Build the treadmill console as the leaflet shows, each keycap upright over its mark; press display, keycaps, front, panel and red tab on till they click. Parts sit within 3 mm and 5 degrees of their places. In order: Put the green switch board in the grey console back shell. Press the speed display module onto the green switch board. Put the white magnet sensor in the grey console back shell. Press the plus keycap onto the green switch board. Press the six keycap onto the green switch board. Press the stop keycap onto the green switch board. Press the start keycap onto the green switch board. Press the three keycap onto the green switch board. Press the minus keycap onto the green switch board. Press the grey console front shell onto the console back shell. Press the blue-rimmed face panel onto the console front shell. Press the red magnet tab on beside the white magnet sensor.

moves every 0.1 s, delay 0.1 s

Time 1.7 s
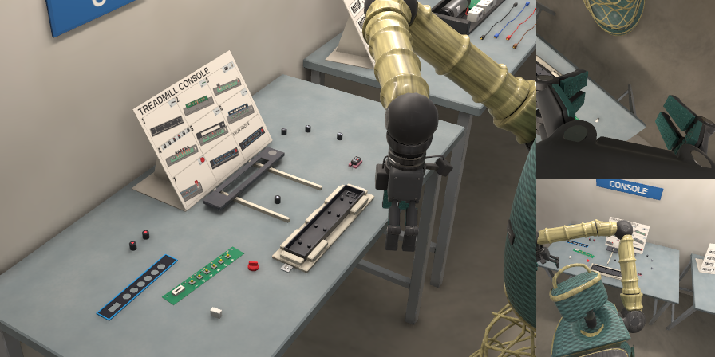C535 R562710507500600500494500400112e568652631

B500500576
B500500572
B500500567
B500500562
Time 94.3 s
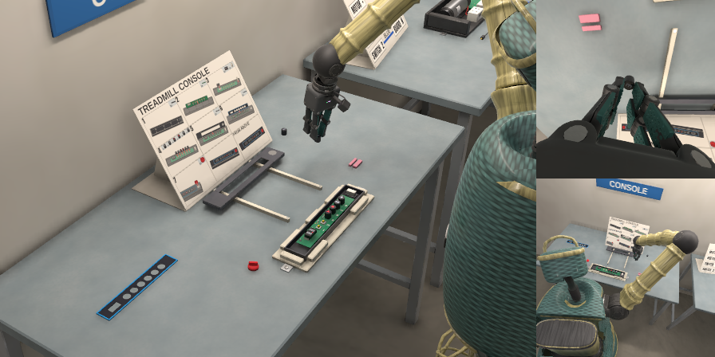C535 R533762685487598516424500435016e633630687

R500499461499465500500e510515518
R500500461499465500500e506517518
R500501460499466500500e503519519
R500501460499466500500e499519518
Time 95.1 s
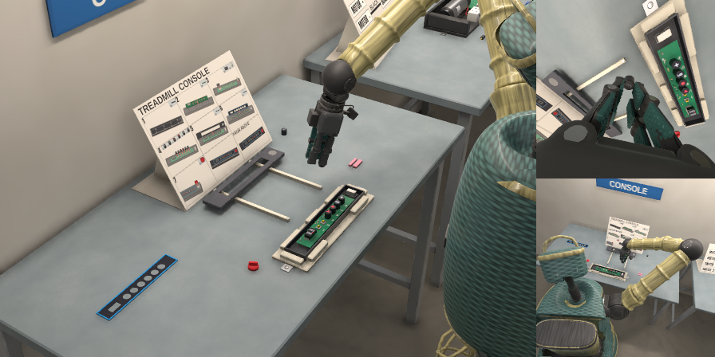C535 R533762650480598497520501402016e635642700

R500504460499466499500e480516510
R500505459499466499500e475514507
R500506458498467500500e471513503
R501507459499471500500e469510499
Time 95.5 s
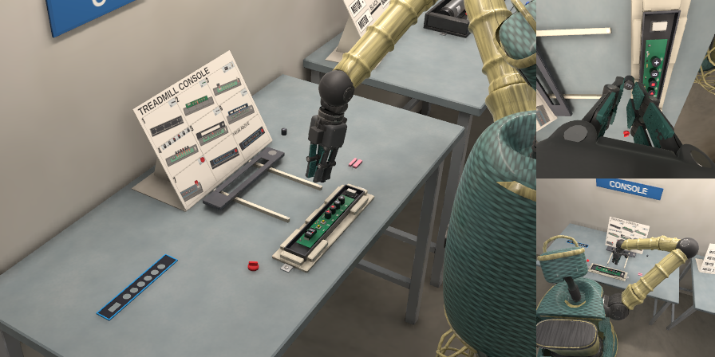C535 R533763633485598487567501426016e626649703

R501509460499475500500
R500511464499481499500
R499512469499486499500
R499511476499492500500
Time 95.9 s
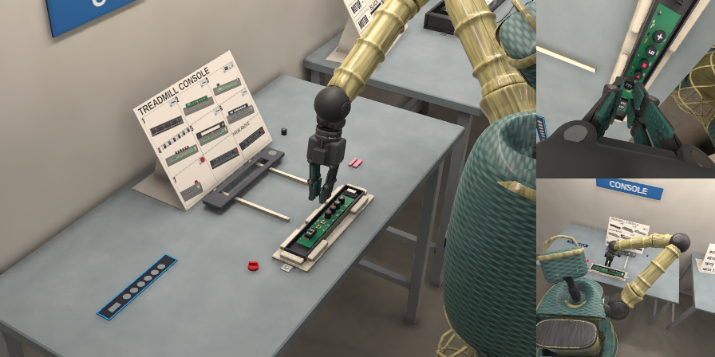C535 R533767616491598482590500456016e611651700

R500511483499497500500
R501509490499499500500
R500507494e492503498
R500504497500500500500e495503499
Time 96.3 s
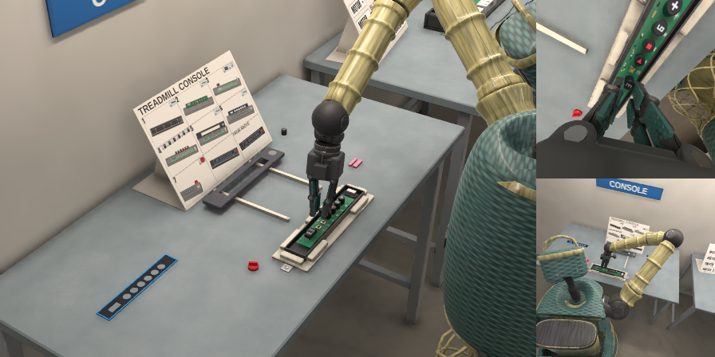C535 R533772608493598480593500464016e602651696

R500502499
R500501500
hold
hold
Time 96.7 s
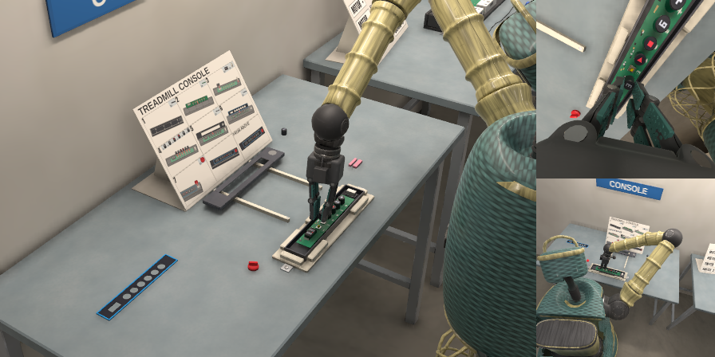C535 R533773607493598480593500464016e601651696

R500500500
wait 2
R501502503
R503504505
R503505505
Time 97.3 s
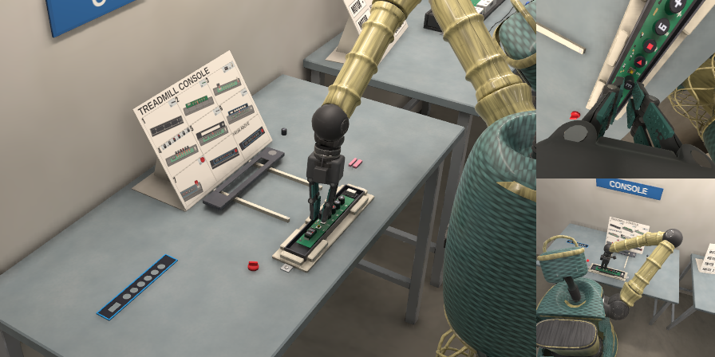C535 R533774608493598480593500464016e601652697

R502505504
R501506502
R501505500
R500505500
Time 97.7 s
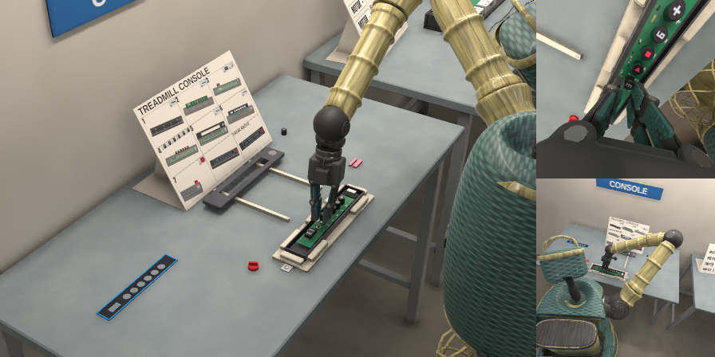C535 R534776609493598480593500464016e602653698

R500505500
R500505500
R500504499
R500505499
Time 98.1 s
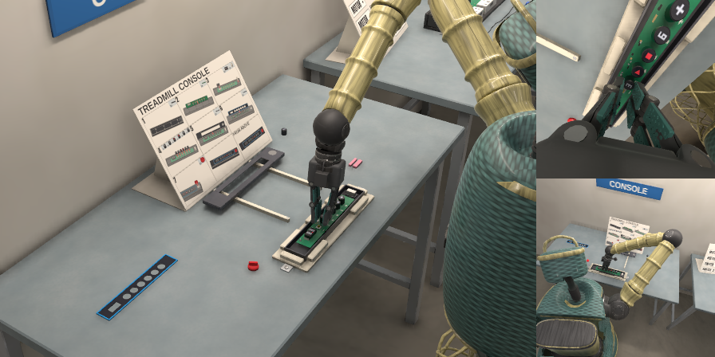C535 R534778610493598480593500464016e601653697

R500507499
R500506500500500500500
R500506499
R500504499
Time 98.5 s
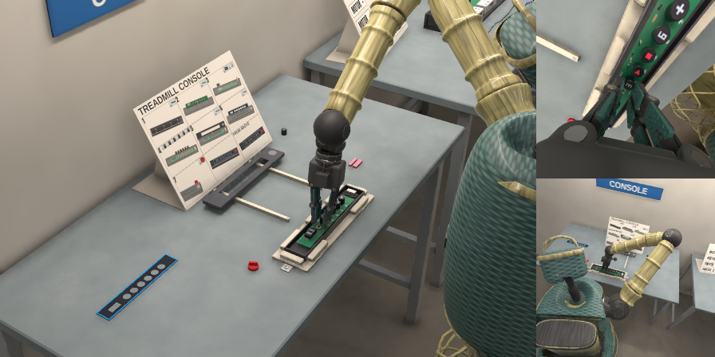C535 R534778609492598481593500464016e600652697

R500502499
R500501499
hold
hold
R500501499500500500513
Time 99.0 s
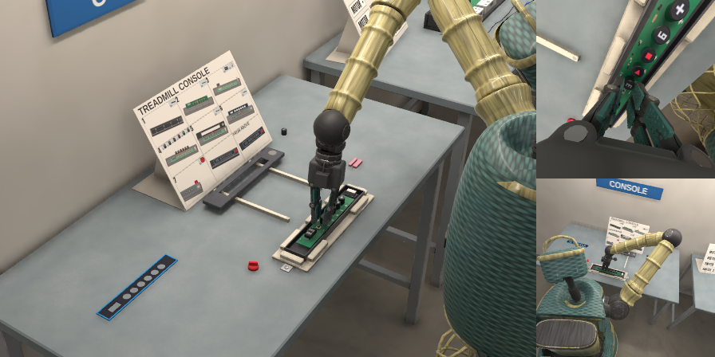C535 R534778609492598481593500464016e600652696

R500500500
hold
hold
hold
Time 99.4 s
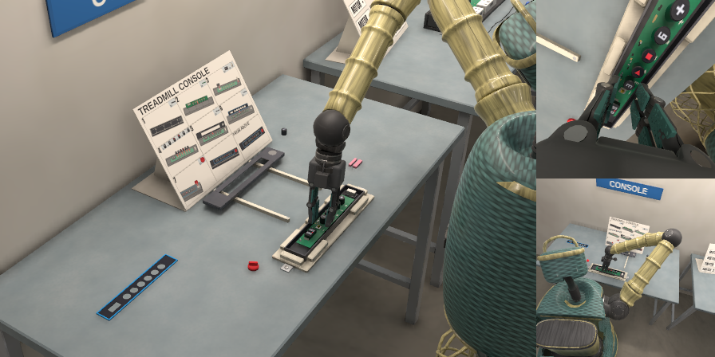C535 R534778610492598481593500464029e600652696

hold
hold
R500497500500500500504e503503504
R500493501
R499488506
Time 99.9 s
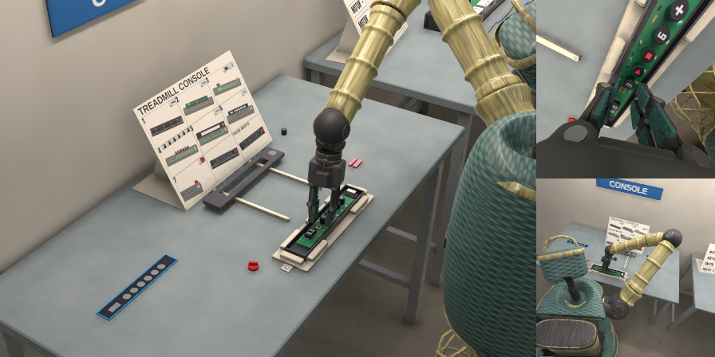C535 R534777610492598481593500464033e601653697

R497483512500501500500
R495480522500502500500
R492480533500502500500
R490482546500504500500e536515524
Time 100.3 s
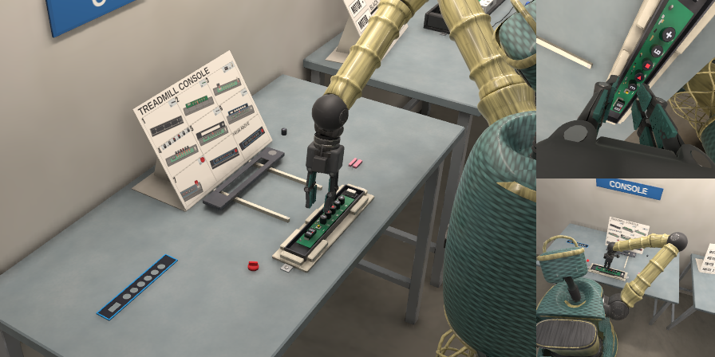C535 R532770617492598481593500462033e609653701

R488484555500506500500e538518525
R487489561500507500500e535518522
R485492563501508500500e530518518
R485495565501509500500e527518516
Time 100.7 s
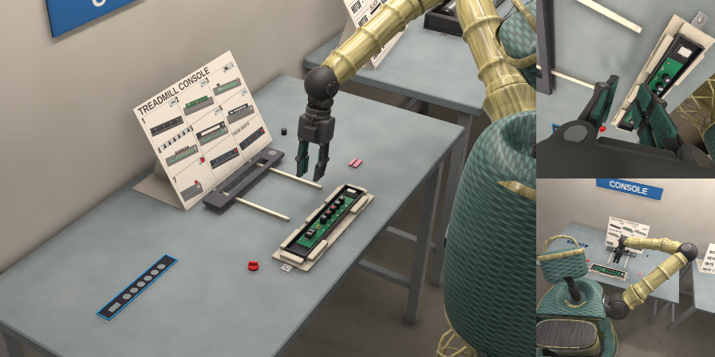C535 R527763642490598481589500454033e625660711

R486497566501509500500e523517513
R486499566501509500500e518516511
R485500565501509500500e513515509
R485502565501509500500e509513507
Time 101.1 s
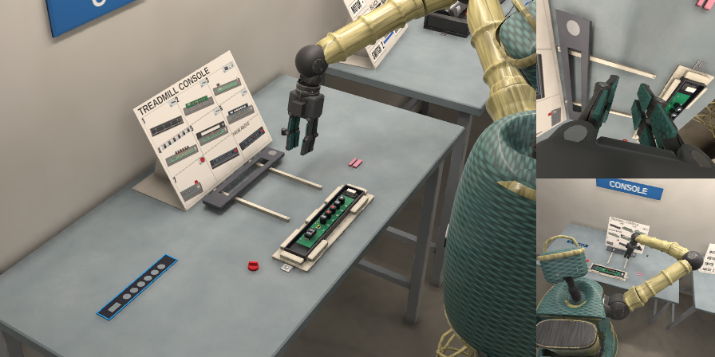C535 R521762671488598482582500443033e636669718

R485503565501509500500e505512506
R485505564501509500500e501511505
R486507563501509500500e496510504
R487508558502507500500e495510504
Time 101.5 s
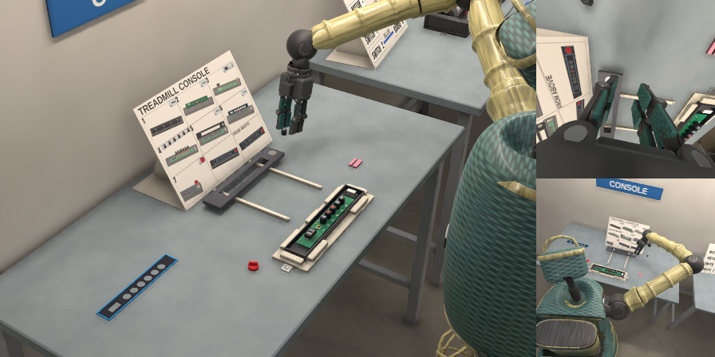C535 R515764699486598483574499433033e639675721

R488509552502506500500
R490511544501505500500
R491512535501503500500
R493512525
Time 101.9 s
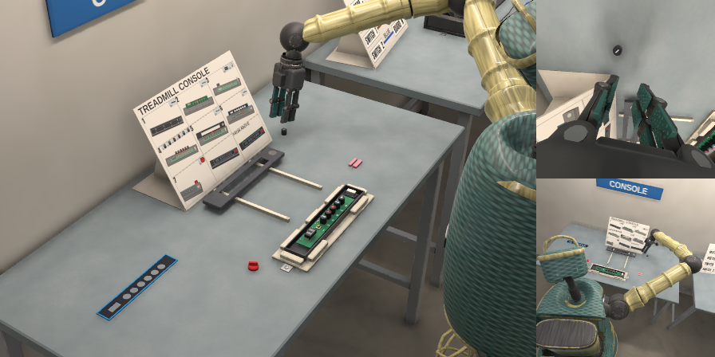C535 R511768721485598485568499427033e636679723

R495511516501501501500
R497509509
R498507505
R499504502501500500500
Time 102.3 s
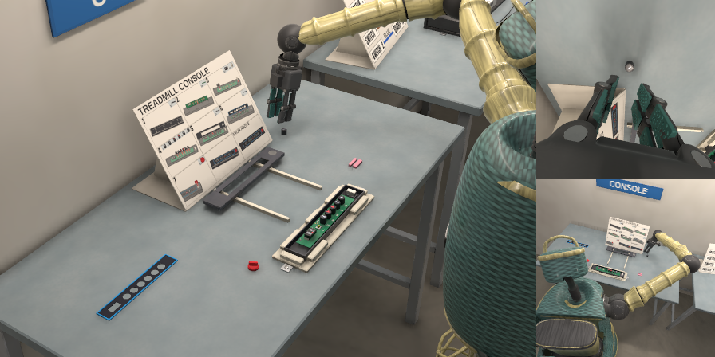C535 R509773728484598485567500426033e633682723

R499502500
hold
hold
R501499500
hold
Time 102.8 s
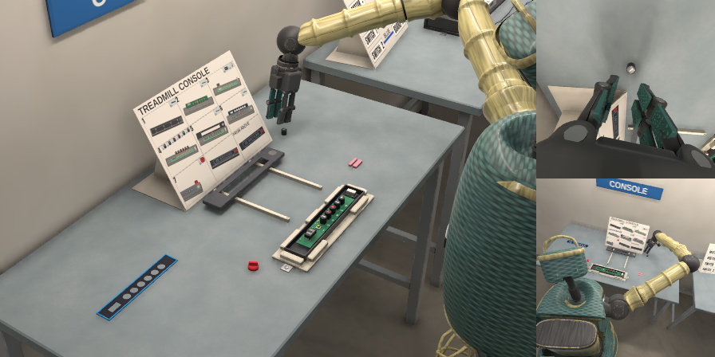C535 R509774728484598486567500426033e632682723

hold
hold
R502509500500499500500e501507503
R504518502500498500500
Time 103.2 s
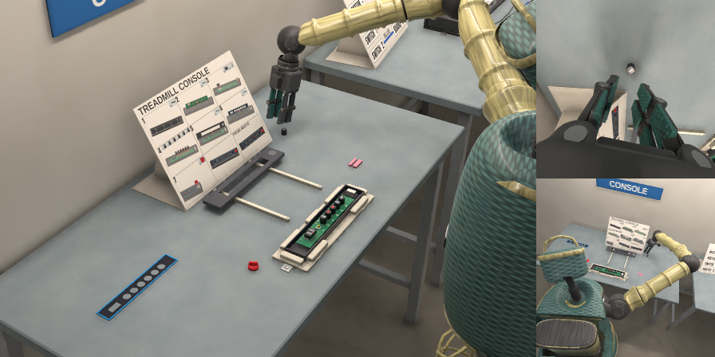C535 R509774729484598486567500426033e633682723

R504522502
R502520501
R500514500
R500509499
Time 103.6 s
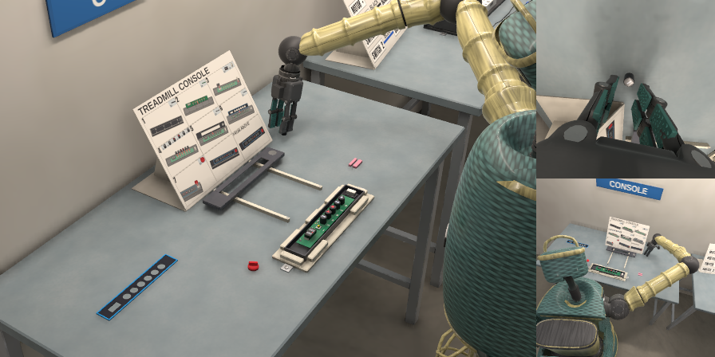C535 R511784729485598486569500427033e632685725

R500504499
hold
hold
R500499499500500500466
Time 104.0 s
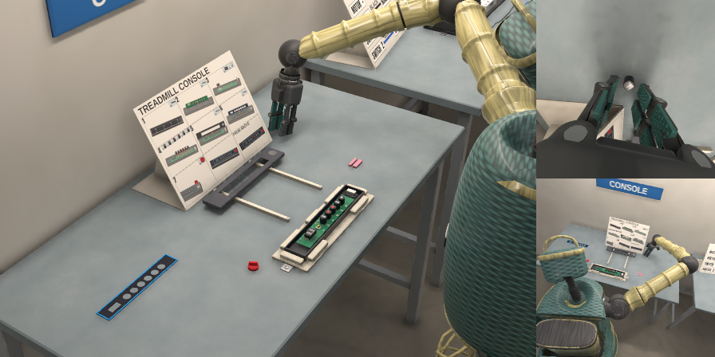C535 R511785729485598486569500427033e631686725

hold
hold
hold
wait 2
R500497499
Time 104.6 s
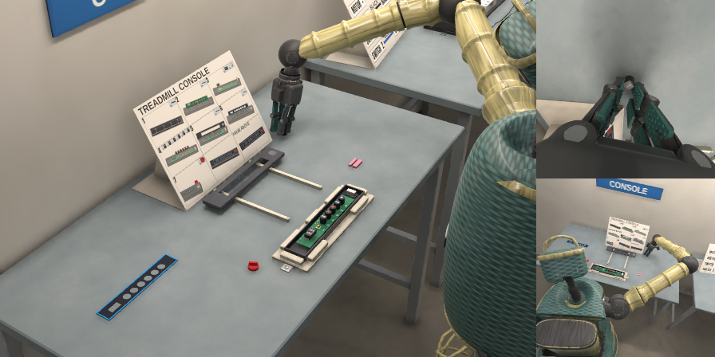C535 R511785729485598486569500427016e631686725

R500493499
R501485496500499500500
R502478491
R504473481500498499500e509492498
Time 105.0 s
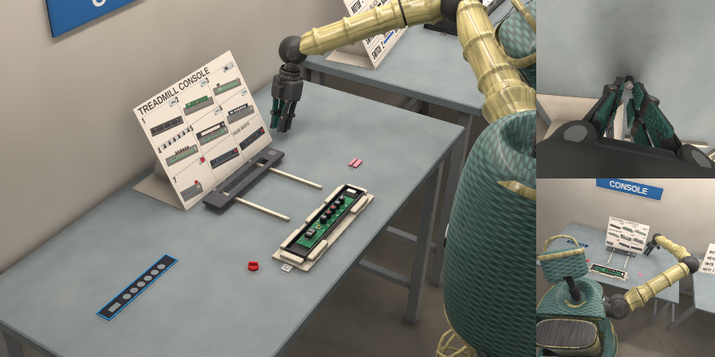C535 R511781728484598486569500428016e632685725

R505470472500496499500
R507471461500493500500
R508473450500491500500
R510479442500489499500e505488496
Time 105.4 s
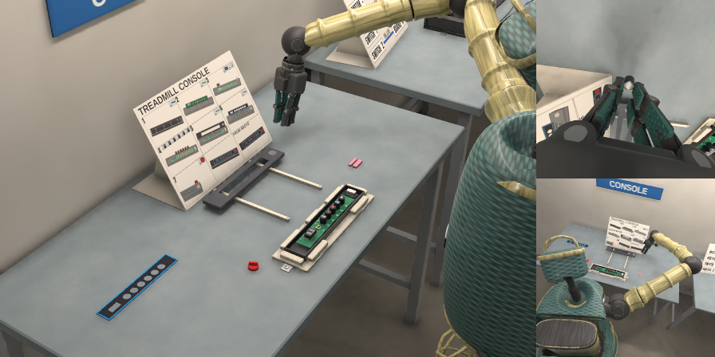C535 R513769715486598485574501433016e637680723

R511485437499487499500
R511491435499486500500
R512494434499485500500e493489494
R512495433499485499500e489490494
